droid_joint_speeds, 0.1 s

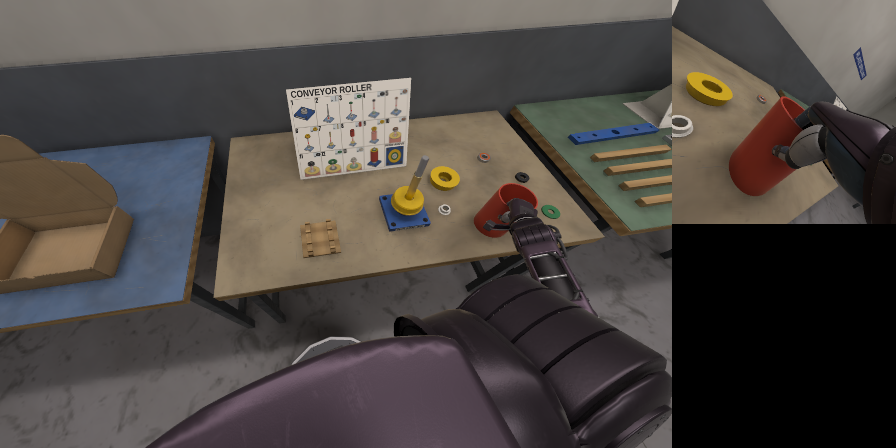R joints -31 39 35 89 11 -30 47, 305 -618 112, 29 -27 -92, 58 -71 39, 0, tips 14 35 103, 15 46 104, 3 43 106, -10 45 102, -22 66 92. Torso joints 766. Base. Camera 114 -28 693, 49 -18 -85, -36 -93 0

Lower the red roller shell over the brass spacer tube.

[-0.01, 0.03, 0.02, 0.05, 0.03, -0.06, 0.00, 0.99, 0.000, 0.000, 0.000, 0.000, 0.000, 0.000, 0.000, 0.000, 0.000, 0.000, 0.000, 0.000, 0.000, 0.000, 0.000, 0.000, 0.000, 0.000, 0.00]
